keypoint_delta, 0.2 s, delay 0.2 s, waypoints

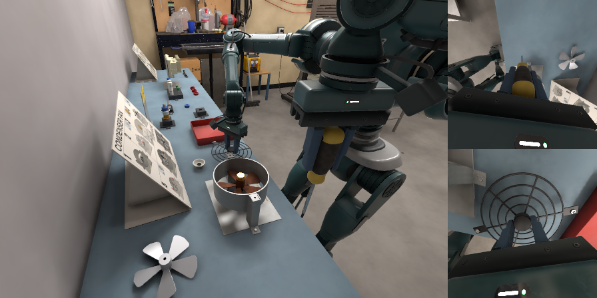R 31 461 687, -1 100 1, -74 -1 68, 34. L 152 196 256, 0 100 0, -100 0 -4, 29. Base. Camera 508, 0 56 83, 100 0 0

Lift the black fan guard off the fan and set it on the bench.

R500515500475500523525501476 L500500500529499501471500499 B500500500
